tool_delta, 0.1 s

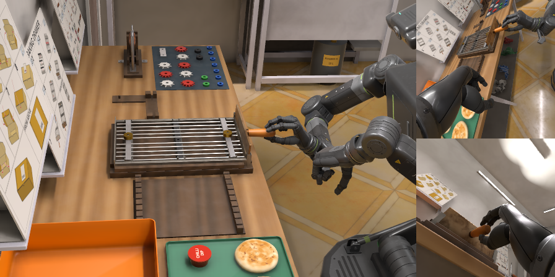R 233 926 1489, -99 0 -13, 1 -100 -9, 18, tips 14 29 124, 24 62 125, 6 61 125, -10 40 60, -21 40 54. L 334 832 1107, 0 100 0, 73 0 -69, 21, tips 15 -21 124, 15 -72 126, 6 -44 74, -10 -40 66, -21 -39 60. Base. Camera 1803, 3 54 84, 100 -5 0

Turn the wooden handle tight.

R501501500499499559485t504513497i499494498m500495498r500501498l500500498 L500500500500500500501t500501500i500500500m500500500r500500499l500500500 B500500500
